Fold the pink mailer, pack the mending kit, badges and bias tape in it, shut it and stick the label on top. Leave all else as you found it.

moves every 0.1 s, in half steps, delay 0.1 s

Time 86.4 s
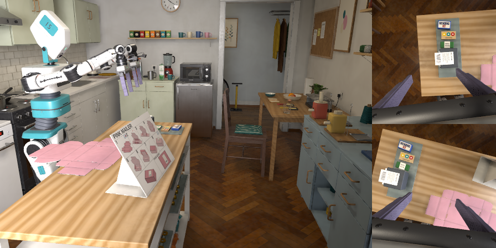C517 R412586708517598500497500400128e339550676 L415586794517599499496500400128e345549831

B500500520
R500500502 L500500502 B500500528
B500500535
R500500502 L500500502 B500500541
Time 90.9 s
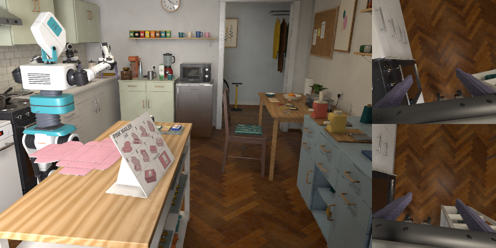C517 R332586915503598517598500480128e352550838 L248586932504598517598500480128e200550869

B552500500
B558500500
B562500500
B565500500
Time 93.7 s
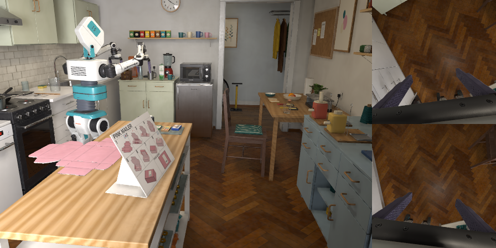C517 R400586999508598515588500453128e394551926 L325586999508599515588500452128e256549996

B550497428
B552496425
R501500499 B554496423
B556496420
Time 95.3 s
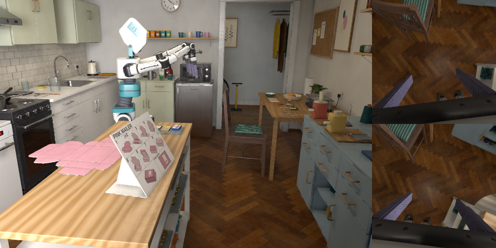C517 R525586910517598502510500401128e458551869 L517586996517599502510500401128e443549999

B537498447
R498498502 L498498502 B533499452
B529499459
B524499465
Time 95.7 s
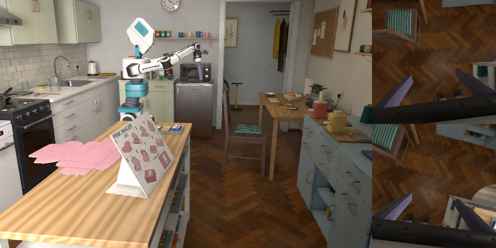C517 R534586889517598500497500400128e461551859 L537586975517599499496500400128e464549999

B520500471
L498498500 B515500478
R499498502 L499500502 B510500485
R499498504 L497500505 B506500492
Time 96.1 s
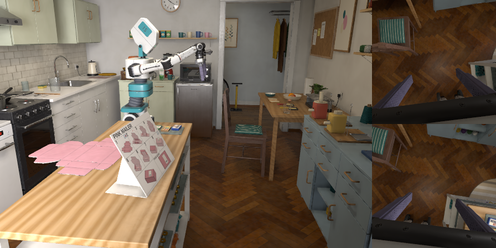C517 R537586876517598498489500401128e463551851 L548586961517599498488500401128e480549999

B503500497
R501500502 B505500500
B511500500
B518500500
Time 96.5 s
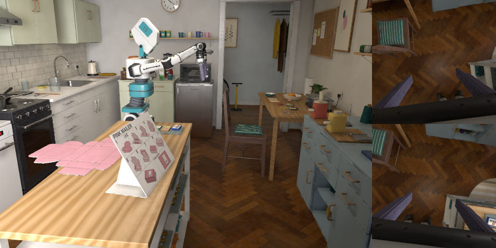C517 R540585875518598498488500401128e465550850 L550586960517598497487500401128e485550999

B524500500
B530500500
B535500500
B540500500
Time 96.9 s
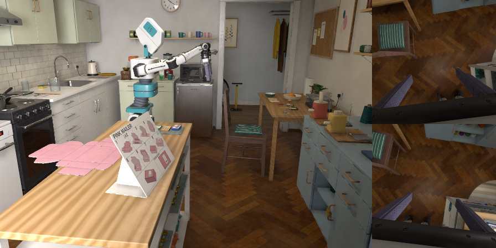C517 R550586874517598498488500401128e474551849 L561586959517598497487500401128e493550999

B545500500
B550500500
B554500500
B558500500
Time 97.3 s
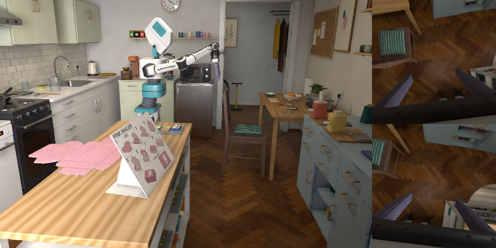C517 R571586871517598498488500401128e493550846 L582586956517598497487500401128e513550999

B561500500
B564500500
B567500500
B569500500
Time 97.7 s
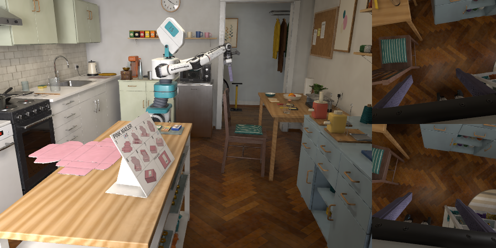C517 R603586867517598498488500401128e528550842 L613586952517598498487500401128e547550995

B570500500
B571500500
B571500500
B571500500
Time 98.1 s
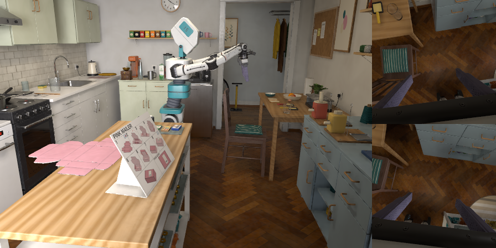C517 R630586863517598498488500401128e551550839 L641586948517599498487500401128e571550992

B571500500
B570500500
B568500500
B565500500
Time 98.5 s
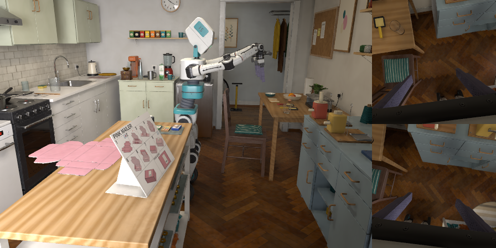C517 R662586859517598498488500401128e583550835 L672586944517599498487500401128e602550988

B563500500
B560500500
B556500500
B552500500
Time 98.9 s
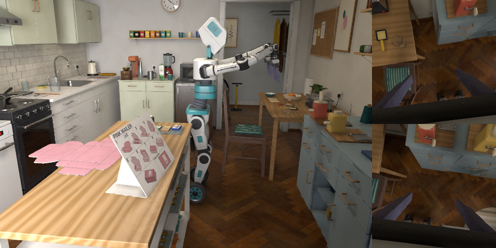C517 R692586855517599498488500401128e617550830 L703586940517599498487500401128e636550984

B547500500
B542500500
B537500500
B532500500
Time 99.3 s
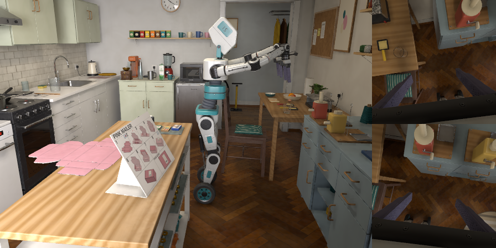C517 R709586853517599498488500401128e632550828 L720586938517599498487500401128e652550982

B527500500
B521500500
B515500500
B508500500
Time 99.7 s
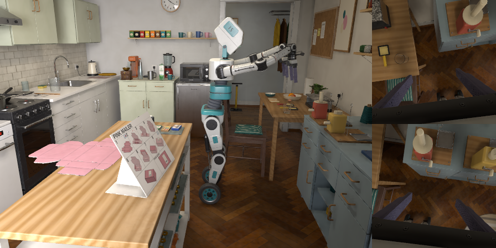C517 R721586852517599498488500401128e646550827 L732586936517599498487500401128e665550980

B503500499
B503500495
B508499489
B514499482
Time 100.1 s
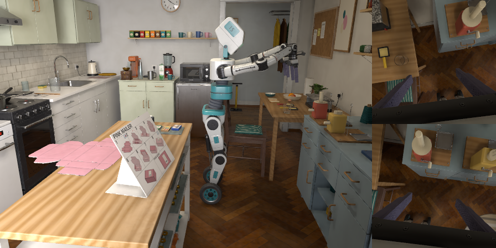C517 R721586850517598498487500401128e646550826 L733586935517598497486500401128e667550979

B519500475
R501502497 L503502497 B523500469
R499500498 B528499463
B532499457
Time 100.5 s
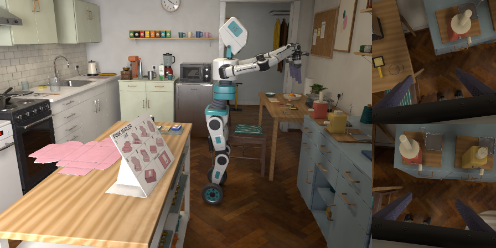C517 R724586836517598496478500402128e647551819 L743586919517599496478499402128e679550971

B536498451
L501500497 B540498446
R499500498 B543498441
B547497437
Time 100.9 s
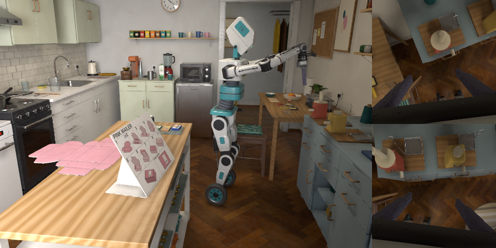C517 R726586809516598494463500407128e648551805 L758586888516599493463500407128e702550950

B550497432
B552497428
R499502498 B554496425
L499500499 B557496423
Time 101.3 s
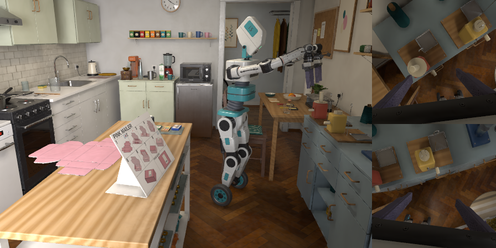C517 R721586768514598490442500419128e643551781 L771586837514599490442500419128e734549907

B559496421
B559495420
B560495419
R496498499 B560495418
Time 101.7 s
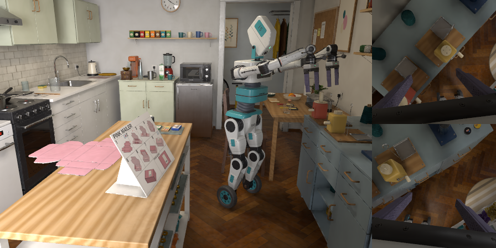C517 R708586733512598487426500433128e637551766 L773586790511599487425500433128e749549872

B560496417
B560496418
B559496420
R500500500 B557495422
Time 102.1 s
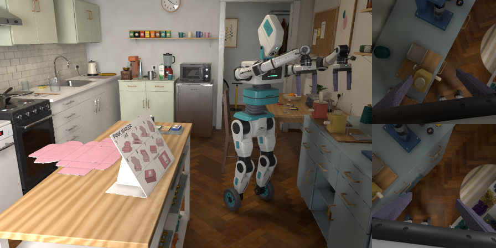C517 R681586694508598484410500457128e619551743 L758586730507599485410500457128e759549809

B556496424
B554496427
B551497430
B548497434
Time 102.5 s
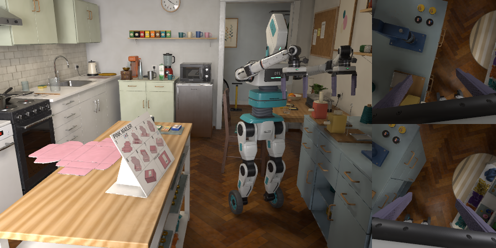C517 R655586671504598483403500476128e606551733 L738586691504599484403500476128e756549774

B545498438
L500498502 B542498443
B538498449
B534498454
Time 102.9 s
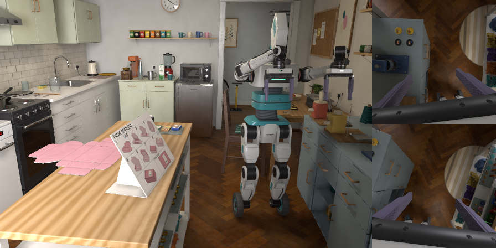C517 R624586654501598483400500496128e587551724 L710586656500599483400500497128e742549729

R502498502 B529499459
B525499466
L502500502 B521500472
B516500479
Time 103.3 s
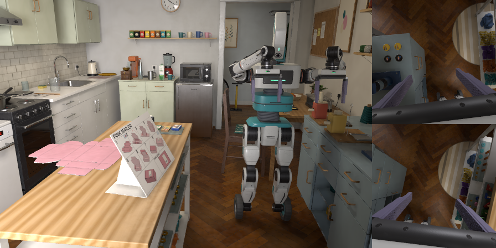C517 R607586648499598483400500507128e578551721 L692586641499599483400500508128e732549709

R502500499 L502500501 B511500485
L503498503 B506500492
hold
B504500500
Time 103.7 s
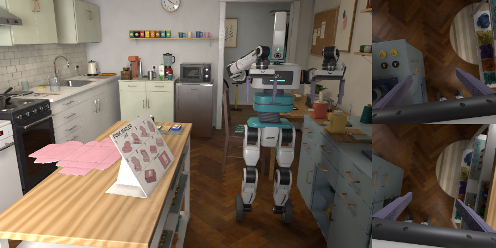C517 R602586646498598483401500510128e576551720 L687586637498599483401500511128e730550704

B510500500
L499502496 B517500500
B522500500
B527500500
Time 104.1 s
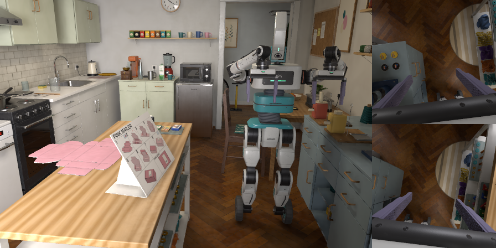C517 R602586640498598483401500510128e575551714 L687586630498598483401500511128e729550697

B532500500
B537500500
B542500501
B547500501
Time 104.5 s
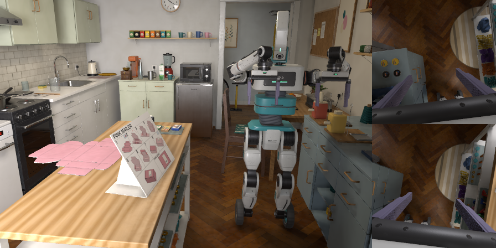C517 R600586626498598483401500510128e574551703 L685586617498598483401500511128e728550686

B551500500
B554500500
B558500500
B561500500
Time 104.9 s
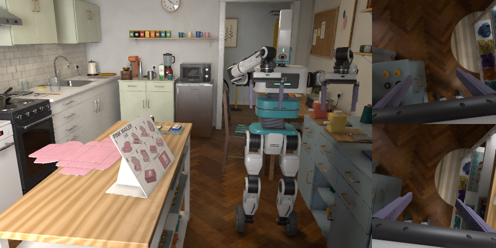C517 R598586603498598483401500510128e572551680 L683586594498598483401500510128e726550664

B564500500
B566500501
B568500501
B570500500
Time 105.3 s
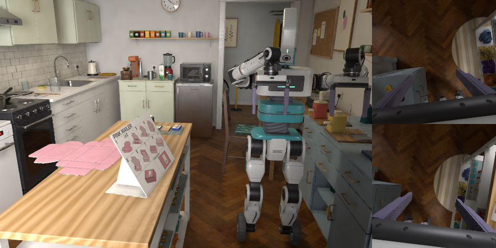C517 R595586574498598483401500510128e569551652 L680586565498599483401500510128e723550636

B571500500
B572500501
B572500501
B572500500
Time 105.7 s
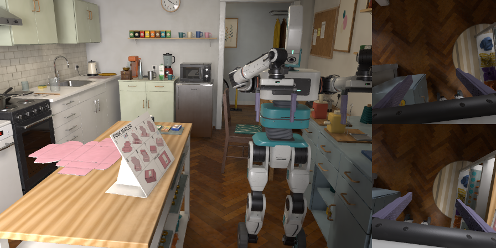C517 R592586538498598483400500510128e565551612 L677586529498599483401500510128e719550596

B571500500
B570500500
B569500500
B567500501
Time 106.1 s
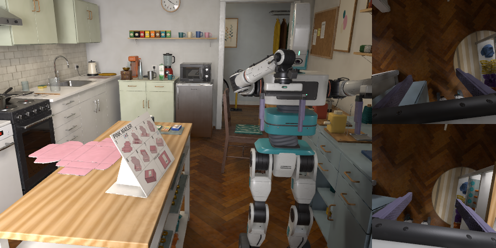C517 R589586510498598483400500510128e562551589 L674586502498599483401500510128e716550573

B565500501
B562500500
B559500500
B555500500
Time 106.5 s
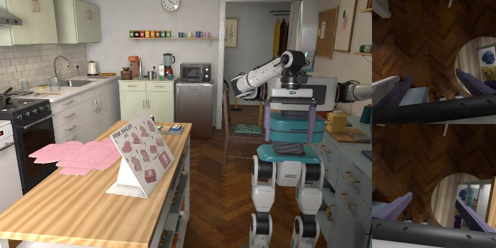C517 R586586479498598483400500510128e559551553 L671586470498599483401500510128e713550537

B551500500
B547500500
B543500501
B538500501
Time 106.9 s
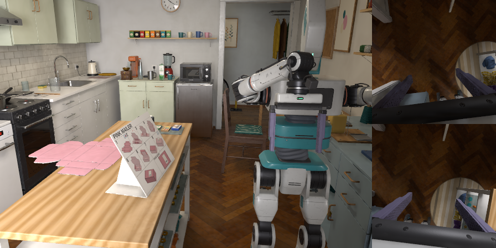C517 R584586457498599483400500510128e557551531 L669586449498599483400500510128e710550516

B533500500
B528500500
B523500500
B517500500
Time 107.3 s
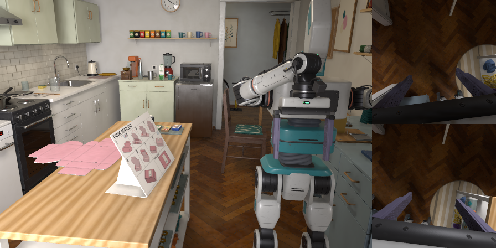C517 R582586445498599483400500510128e556551521 L668586437498599483400500510128e709550506

B511500500
B506500500
B503500497
B506500489
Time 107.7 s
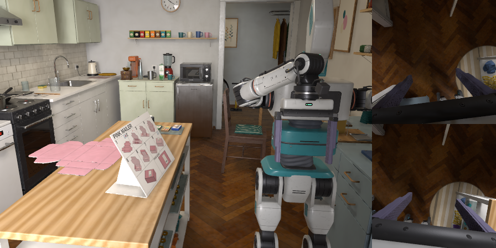C517 R582586441498598483400500510128e555551516 L667586432498599483401500510128e709550500

R500500500 B512500477
L497502497 B518500465
R495504497 B524499454
L496500499 B529498444
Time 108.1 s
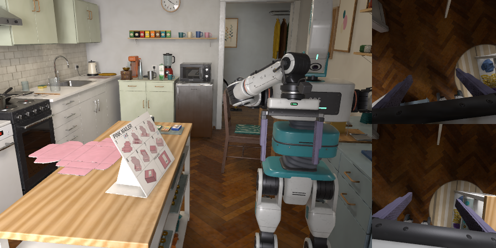C517 R566586441496598483402500520128e546551517 L649586423496598483402499520128e698550486

L496500500 B533498437
B535498431
R498500501 B537498427
B538497425
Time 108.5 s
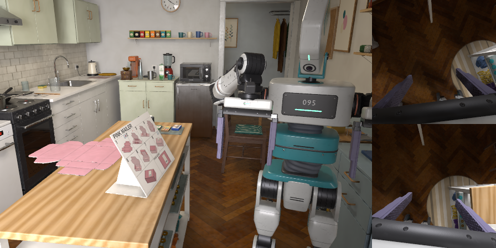C517 R536586444494598484407500537128e533551522 L615586411493599484407500538128e678550468

L498500501 B538497425
B537498427
B535498432
B532498438
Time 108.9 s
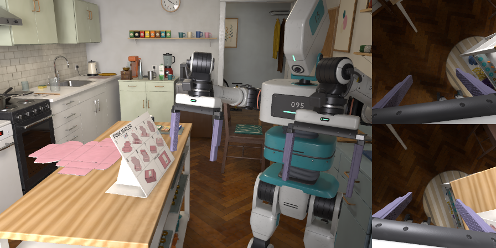C517 R497586457490598486420500560128e512551535 L566586406490599487420500560128e636550442

B528498445
B523499455
R503498500 L503498500 B517499466
R504498498 B511500477
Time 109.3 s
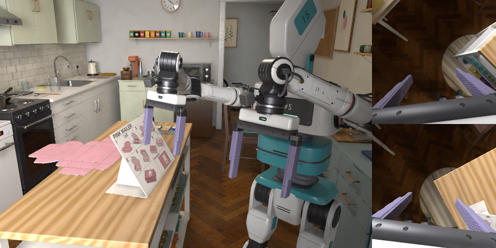C517 R477586469488599487429500570128e503551543 L537586408488599488429500571128e612550434

R504498498 B505500489
L503498499
hold
L503500499
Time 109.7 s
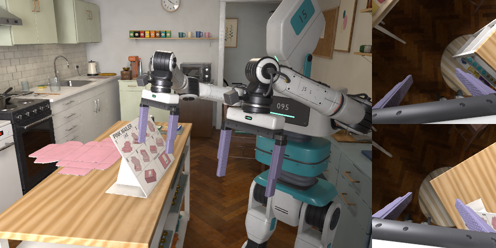C517 R475586470488598488430500572128e503551544 L534586408488599488431500572128e609550433

hold
hold
hold
hold
B502500497
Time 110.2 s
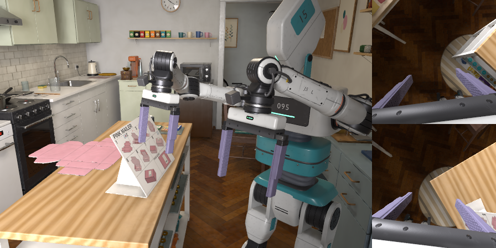C517 R475586470488598488430500572128e503551544 L535586408487599488431500572128e610550433

B505500489
B510500478
R497502501 B515500467
R496502502 L494502501 B520499458
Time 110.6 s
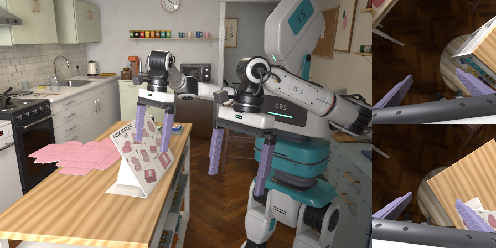C517 R468586477487598489435500576128e500551549 L523586411486598489435500576128e600550430

B524499450
B528498442
B531498435
R499500502 B533498430
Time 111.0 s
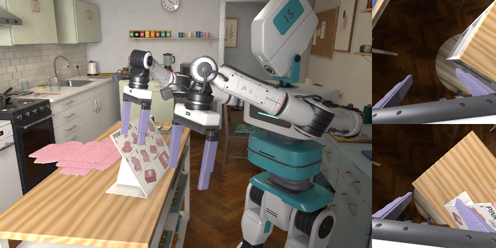C517 R448586497485598491449500586128e492551562 L491586423485599492450500586128e570550428

B534498427
R499500502 L499498502 B535497424
B536497422
B537497422
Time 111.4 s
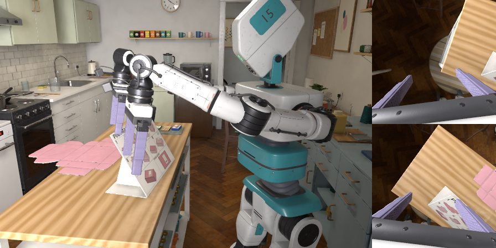C517 R428586529483598495471500596128e486551582 L452586447484599495471500596128e530550434

B536498424
B534498427
B532498432
B529498438
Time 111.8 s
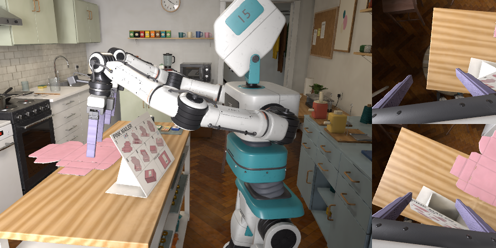C517 R416586563483598499493500600128e485551602 L421586477483599499494500600128e495550447

B526499444
B523499452
R502498498 L502500498 B519499461
L501500498 B514499470
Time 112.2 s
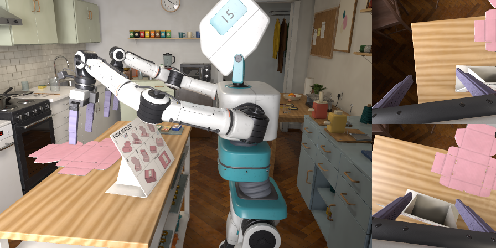C517 R413586585483598501507500600128e486551613 L406586500483599501508500600128e477549458

B509500480
R501498498 L501498498 B504500491
R501498496 L501498496
hold
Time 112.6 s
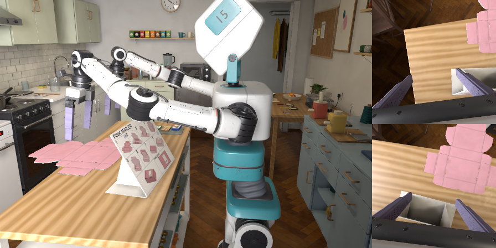C517 R413586593483598502512500599128e487551618 L401586508483599502513500599128e468550465

R500500500
hold
hold
hold
R509468503500500500460 L525524507501502504460
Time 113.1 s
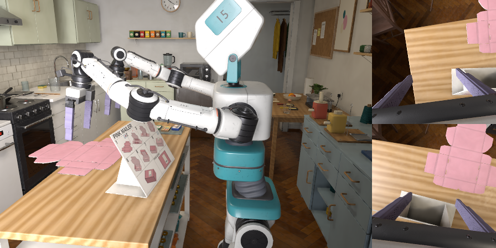C517 R413586593483598502512500599128e487551618 L402586507483599502513500599128e468550464

R519438509501500502460 L550548514500504508460
R529438512501502504460 L560558513501504510460
R544484526502502506460e533494567 L561558514503504510460
R557526541502504508460e553504603 L562560516503504510460
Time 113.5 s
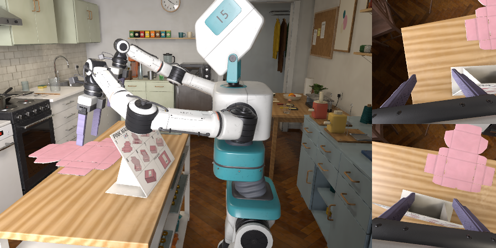C517 R417575595480598503513500599090e491546624 L412596510476597504515500599083e469560450

R568548550500504506460e568510611 L567564519503504510460
R577558552500504506460e575524607 L577572518504506511460
R581566552500504508460e582540600 L584578520504506511465
R582572554500504508500 L584580522502506512500
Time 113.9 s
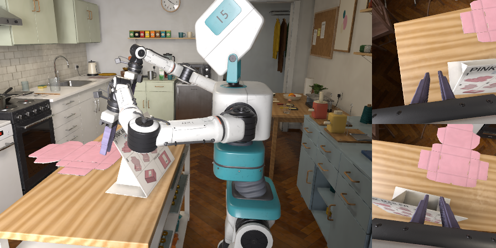C517 R430584604474597505516499599021e503549643 L425609514468595506518500598015e471567442

R580574555500504506500 L582578523502506512500
R577576552500504506500 L582578521502506512500
R576576548502504508500 L564560516503506510500
R586608555503504497500 L530530509e503512497
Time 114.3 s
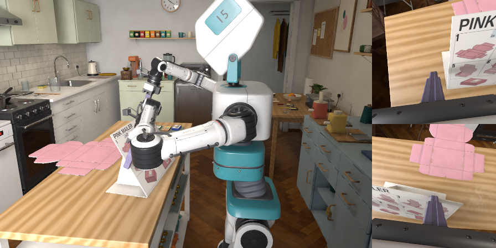C517 R446596615463593506519501598000e523558660 L444626518459591509522500597000e474577438

R496506508500500500505 L495502506
R482504502498500494500 L486494509497500499500
hold
hold
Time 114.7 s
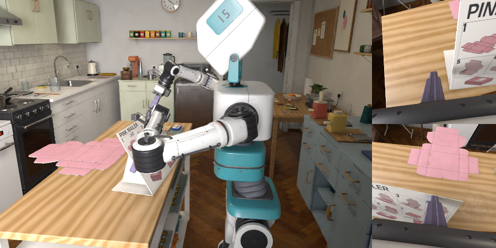C517 R450596618454589508519501598000e531561664 L447630519457590510524500597000e474579438

L501496497
R498510501499500496500 L499500498
R496508499
R509508508 L506502506
